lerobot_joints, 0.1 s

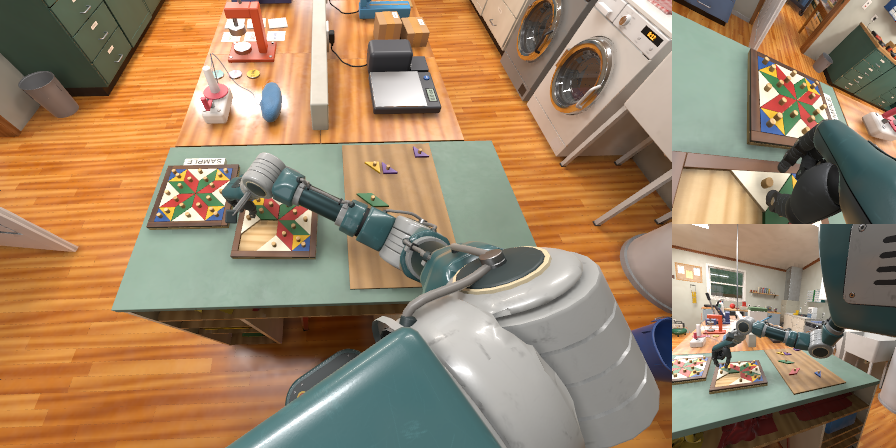R joints 28 21 -37 91 29 -64 5, 576 -37 63, 1 0 -100, 86 51 1, 11, tips 15 28 125, 15 65 126, 7 43 72, -9 40 64, -21 40 58. Torso joints 850. Base. Head -32 60. Camera 110 -37 694, 42 -26 -87, -52 -85 0
{"j1.pos": 27.7, "j2.pos": 21.0, "j3.pos": -36.9, "j4.pos": 90.8, "j5.pos": 29.4, "j6.pos": -63.7, "j7.pos": 4.6, "grip.pos": 12, "thumb_x.pos": 15.0, "thumb_y.pos": 27.8, "thumb_z.pos": 124.8, "index_x.pos": 15.3, "index_y.pos": 65.4, "index_z.pos": 125.8, "middle_x.pos": 6.6, "middle_y.pos": 43.2, "middle_z.pos": 72.4, "ring_x.pos": -9.5, "ring_y.pos": 40.5, "ring_z.pos": 64.0, "little_x.pos": -21.4, "little_y.pos": 39.9, "little_z.pos": 57.8, "t1.pos": 850.1, "forward.pos": 0.0, "left.pos": 0.0, "turn_left.pos": 0.0, "pan.pos": -31.6, "tilt.pos": 60.3}

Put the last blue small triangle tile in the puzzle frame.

{"j1.pos": 24.8, "j2.pos": 24.4, "j3.pos": -35.7, "j4.pos": 95.6, "j5.pos": 29.9, "j6.pos": -64.2, "j7.pos": 5.8, "grip.pos": 12, "thumb_x.pos": 15.1, "thumb_y.pos": 27.0, "thumb_z.pos": 124.8, "index_x.pos": 15.1, "index_y.pos": 65.9, "index_z.pos": 125.7, "middle_x.pos": 6.6, "middle_y.pos": 43.5, "middle_z.pos": 73.9, "ring_x.pos": -10.5, "ring_y.pos": 40.5, "ring_z.pos": 65.5, "little_x.pos": -21.3, "little_y.pos": 40.0, "little_z.pos": 58.6, "t1.pos": 850.2, "forward.pos": 0.1, "left.pos": 0.1, "turn_left.pos": 0.0, "pan.pos": -31.5, "tilt.pos": 60.3}
